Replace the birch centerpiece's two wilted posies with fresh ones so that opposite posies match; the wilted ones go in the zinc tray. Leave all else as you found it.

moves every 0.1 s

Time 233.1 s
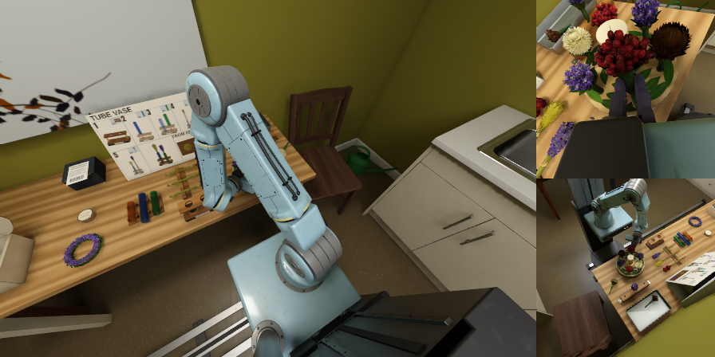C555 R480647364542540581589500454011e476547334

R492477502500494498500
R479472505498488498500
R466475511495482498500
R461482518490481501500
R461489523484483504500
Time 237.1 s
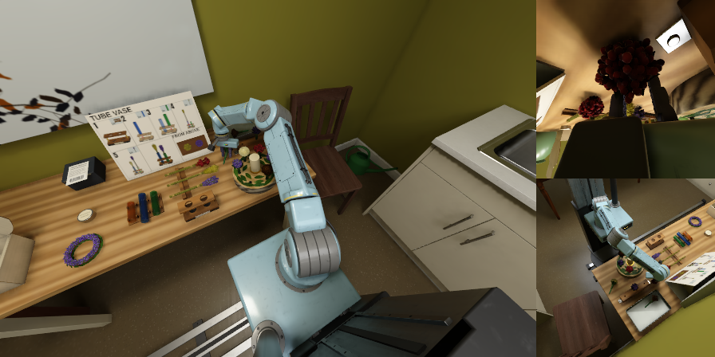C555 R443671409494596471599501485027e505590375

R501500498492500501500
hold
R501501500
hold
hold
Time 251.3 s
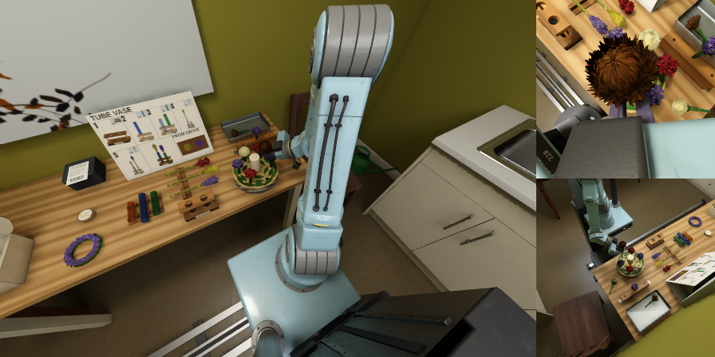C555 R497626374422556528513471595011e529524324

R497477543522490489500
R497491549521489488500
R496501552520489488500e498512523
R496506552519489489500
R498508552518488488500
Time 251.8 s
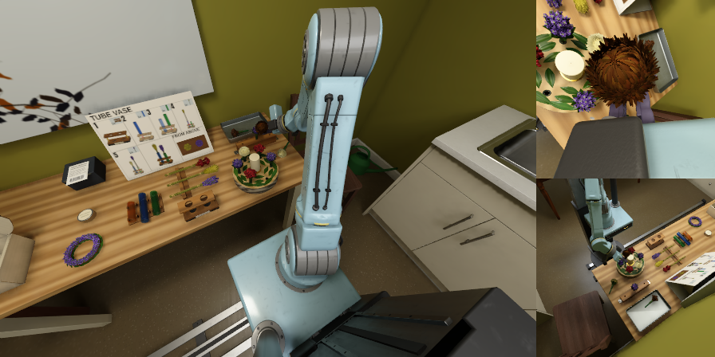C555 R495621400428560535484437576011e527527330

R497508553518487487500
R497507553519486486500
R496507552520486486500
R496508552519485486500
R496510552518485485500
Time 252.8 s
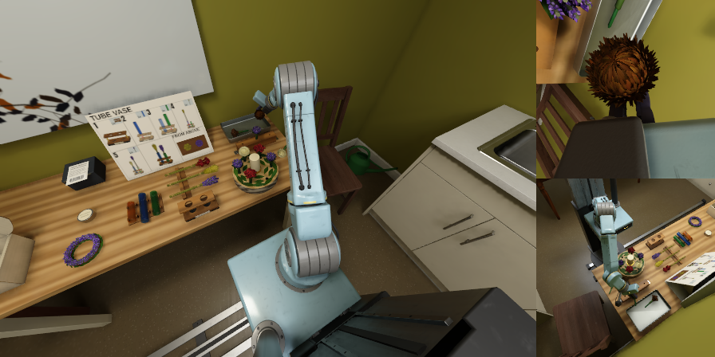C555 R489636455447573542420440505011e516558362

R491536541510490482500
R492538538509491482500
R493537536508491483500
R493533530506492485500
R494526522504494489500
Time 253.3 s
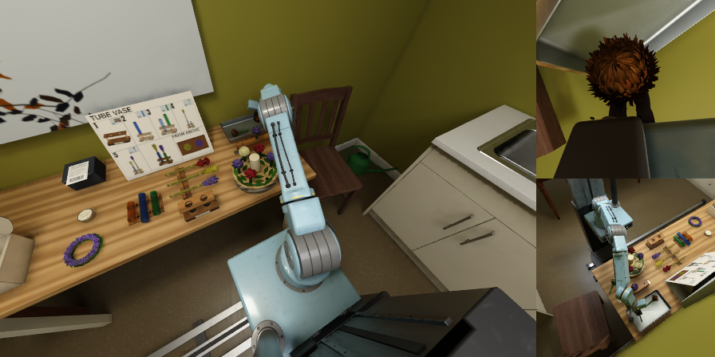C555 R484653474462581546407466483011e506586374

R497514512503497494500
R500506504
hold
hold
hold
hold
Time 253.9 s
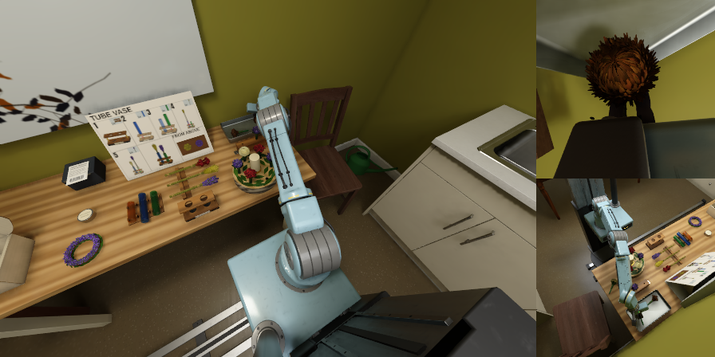C555 R483658478467582547406474478011e505593376

R500513499
R499524498
R499525498
R499518499500500500515
R500509499
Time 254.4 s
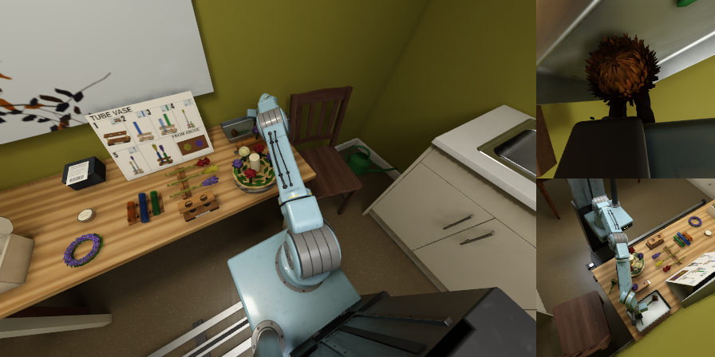C555 R483667477467582547406474478011e504597377

hold
hold
hold
hold
hold
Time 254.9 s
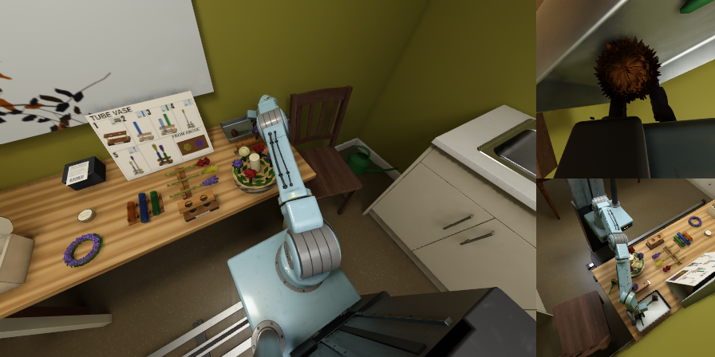C555 R483668477467582547406474478026e505597376

hold
R503491497
R508480492
R514472486499504505500
R519474480497509510500
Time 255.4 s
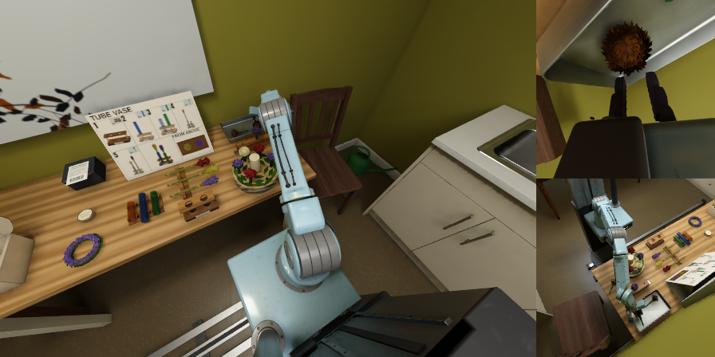C555 R486661474465581547406471481026e506587374

R525481474497513514500
R528490469498515516500e542455487
R531495466498515517500
R531497465498513517500
R531499465498512515500
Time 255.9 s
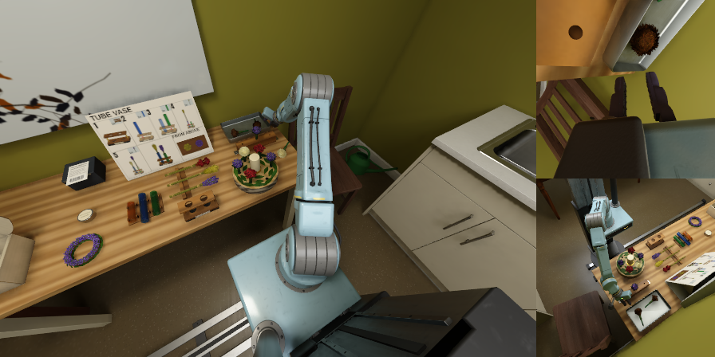C555 R504655455456570556419442509026e530565367

R532500465498512513500
R532502464497512510500
R531504463496513506500
R526506462496512499500
R522508460497509492500
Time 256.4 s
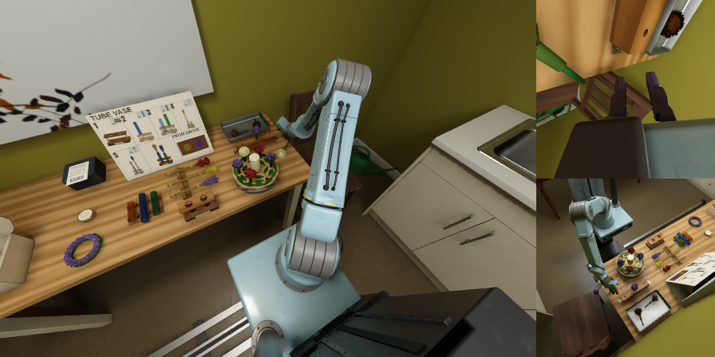C555 R519656437461569561430435528026e546554358

R519509458499508489500
R518509458501507488500
R515507465502506489500
R511505473502504491500
R507504484501502495500
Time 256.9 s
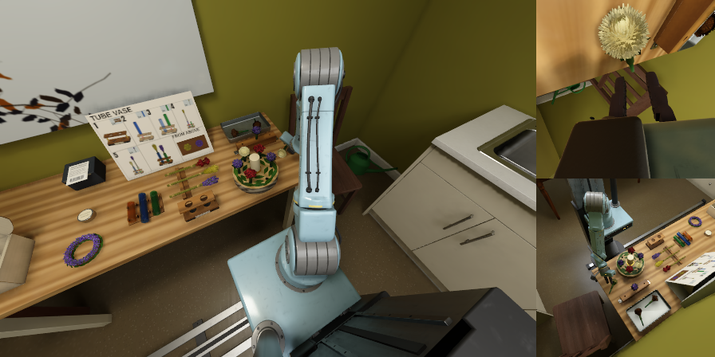C555 R528660415483573566422450536026e527546354

R503501495500501498500
hold
hold
hold
hold
R495508505
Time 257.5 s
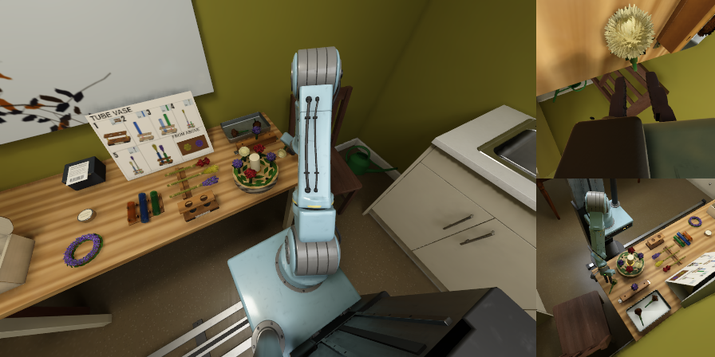C555 R529660415484574566421450537026e526546353

R491515510500501500500
R491517512
R495514512
R496512511501500500500
R497510509501500500474
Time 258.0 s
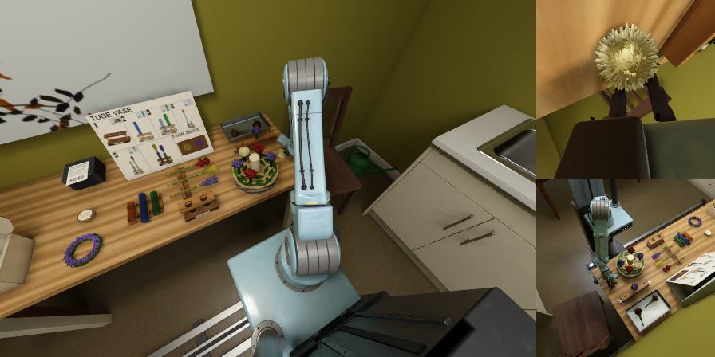C555 R525668420485574566422450537026e522554360

R498505505
hold
hold
hold
hold
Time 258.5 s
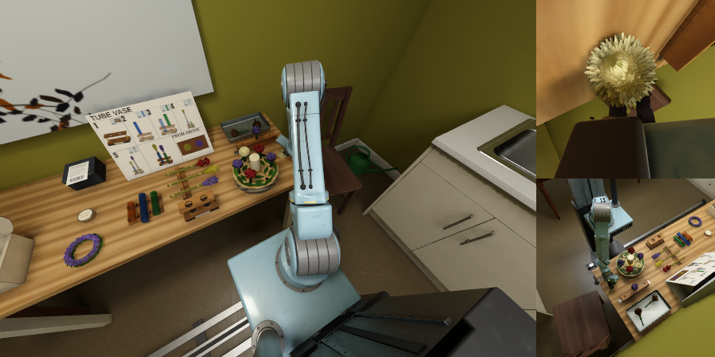C555 R524670422485573567422450537011e521555361

R501487498500499502500
R501476494500499505500
R503479485500497513500e529483487
R504489476500495521500e544492492
R505492469497496525500
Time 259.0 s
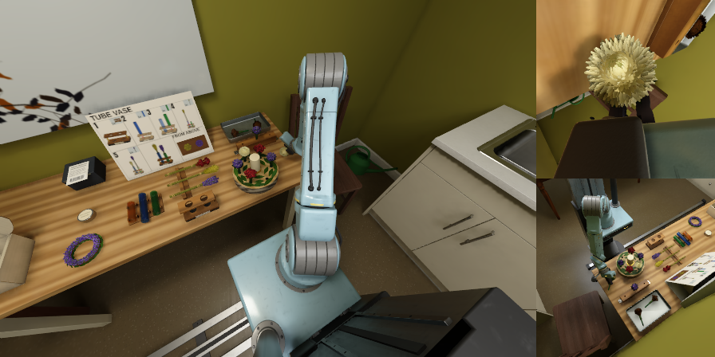C555 R526662416469569566431436534011e534549356

R504492465492498527500
R502492464486500526500
R500492465482502523500
R496491465480504521500
R493490467479505519500
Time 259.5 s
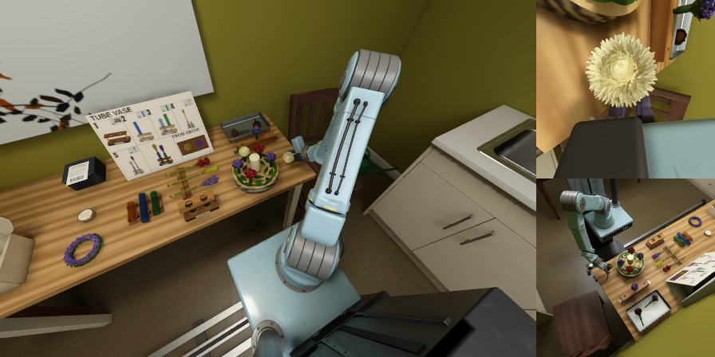C555 R526657397441562551465423553011e554546348

R489489468478506518500
R487488469477507517500
R484488470476508516500
R482488472477508515500
R478490473477508514500
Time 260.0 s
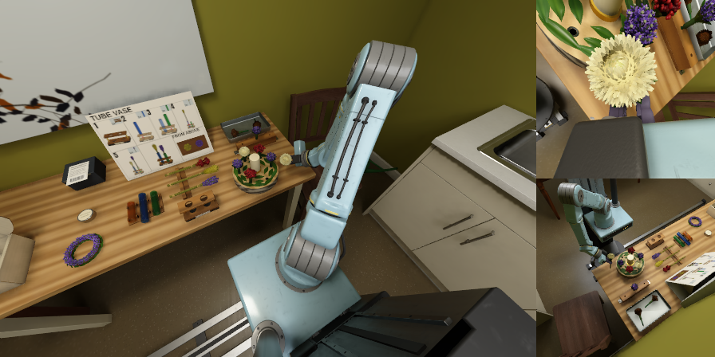C555 R520651382428560535493444582011e554540342

R475492474476508513500
R470495477475509512500
R466497479475509511500e486500504
R467500483479507509500e487502506
R472501487483505506500e487503507
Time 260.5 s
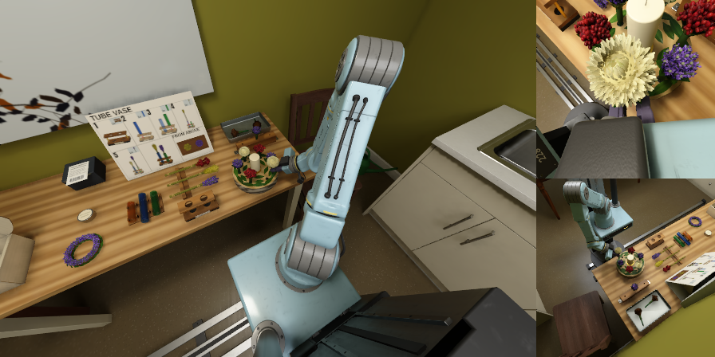C555 R504647369419555521517487598011e547539343

R483501493490503503500
hold
R500500500
hold
hold
R501502500
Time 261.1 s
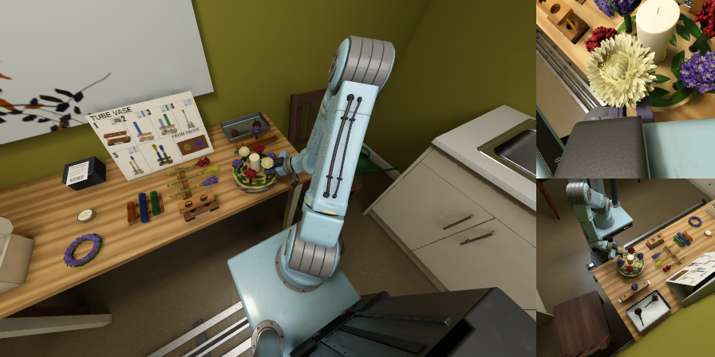C555 R498648366418554518521500598011e545539344

R501504500
R500505501
R500506501
R500506500
R500505500
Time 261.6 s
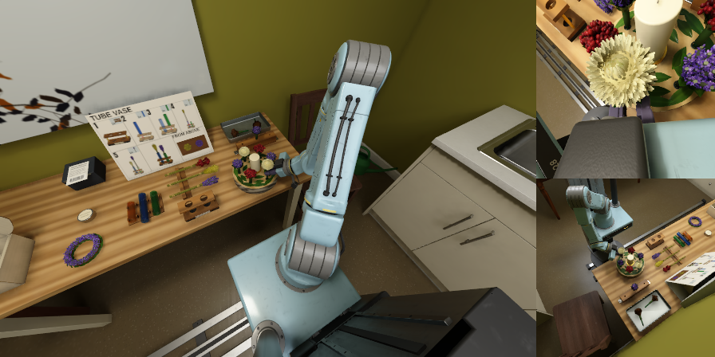C555 R498650367418554518521500598011e546542347

R500505500
R500506500
R500506500
R500505500
R500505500
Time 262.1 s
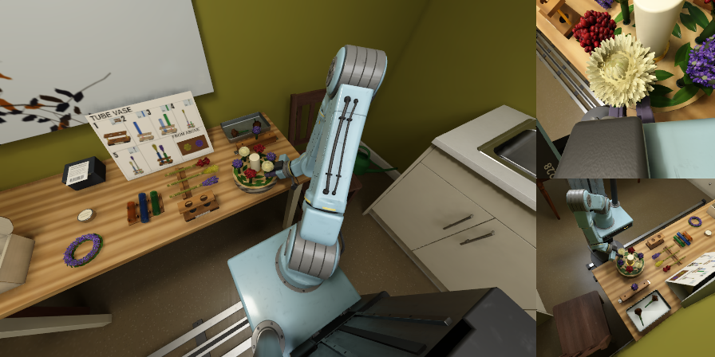C555 R498653367418554518521500598011e546544350

R500506500
R500506500
R500505500
R500505500
R500506500
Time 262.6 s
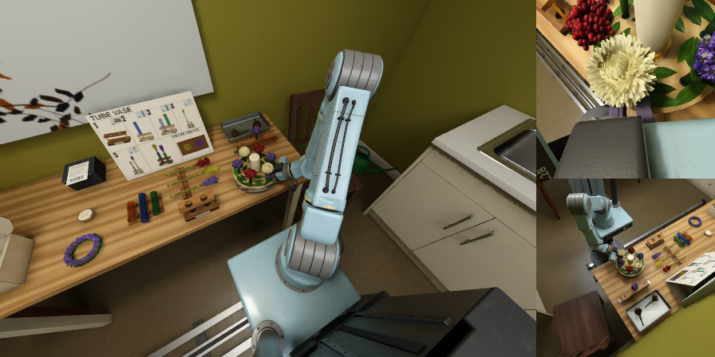C555 R498656366418554518521500598011e547547352

R500506500
R500505501500500501515
hold
hold
hold
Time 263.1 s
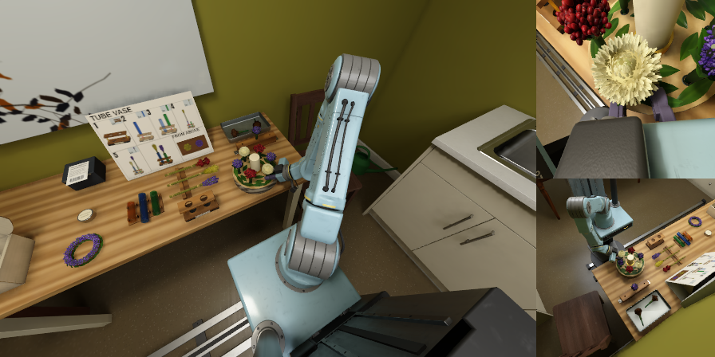C555 R498659367417553518521500598026e548550354

hold
hold
R508495497
R516489495500500500512
R522482494
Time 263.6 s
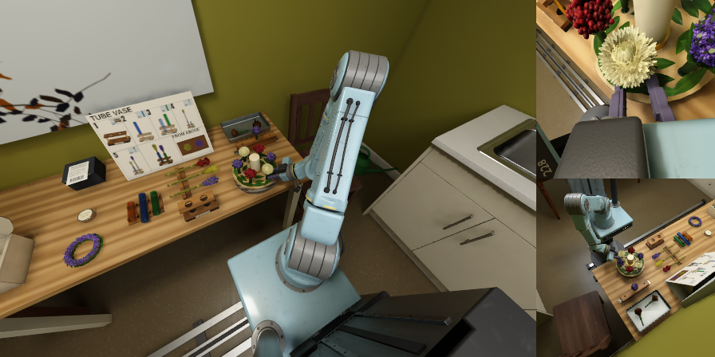C555 R501656366417553518521500598026e550547351

R523476494
R521469495
R517467497
R513472498
R510478499
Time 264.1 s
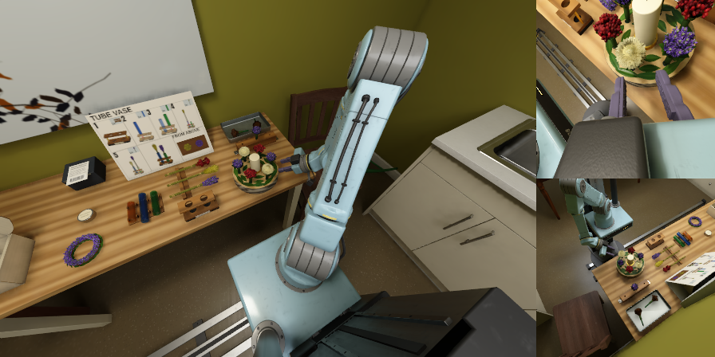C555 R512641363417553518521500598038e551533335

R505488499500500500500
hold
hold
R500500501
hold
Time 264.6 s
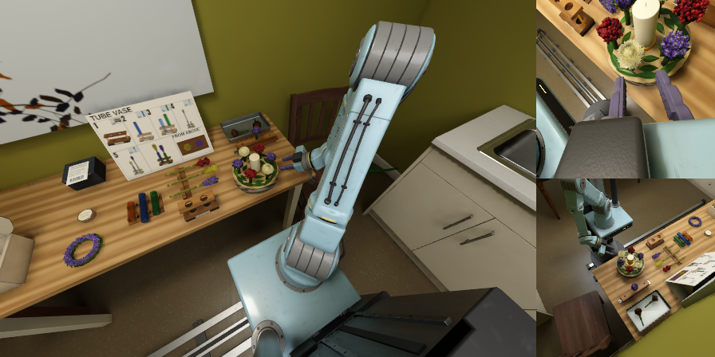C555 R513638363417553518521500598038e550531332

hold
hold
hold
hold
hold
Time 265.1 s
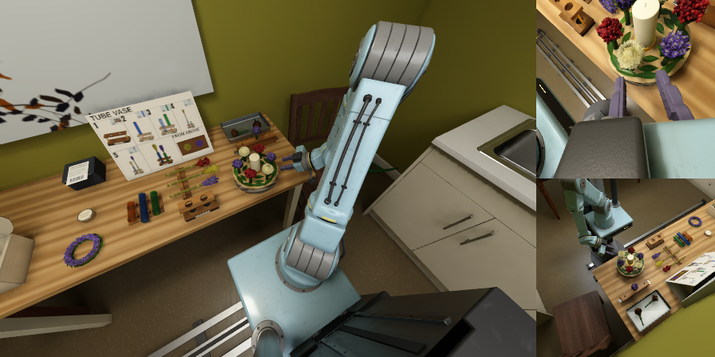C555 R513638363417553518521500598038e550531332

done
